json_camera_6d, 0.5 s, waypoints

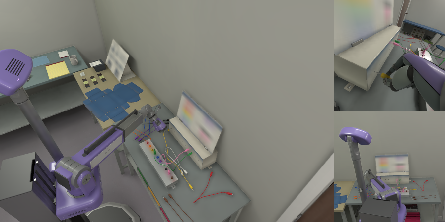R -4 145 1726, 36 50 79, 53 58 -61, 0, tips 16 38 123, 16 60 122, 7 33 70, -8 29 63, -17 31 56. Base. Camera 1392, -3 -71 -70
{"arm": {"position": [-0.004, 0.145, 1.726], "rotation": [0.765, -0.642, 0.054, 0.533, 0.582, -0.614], "gripper": 0.000, "thumb": [0.016, 0.038, 0.123], "index": [0.016, 0.060, 0.122], "middle": [0.007, 0.033, 0.070], "ring": [-0.008, 0.029, 0.063], "little": [-0.017, 0.031, 0.056]}, "base": [0.000, 0.000, 0.000]}

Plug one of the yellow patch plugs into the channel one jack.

{"arm": {"position": [0.004, 0.144, 1.728], "rotation": [0.759, -0.639, 0.125, 0.573, 0.564, -0.594], "gripper": 0.000, "thumb": [0.018, 0.057, 0.115], "index": [0.019, 0.045, 0.118], "middle": [0.007, 0.033, 0.070], "ring": [-0.008, 0.029, 0.063], "little": [-0.017, 0.030, 0.056]}, "base": [0.000, 0.000, 0.000]}
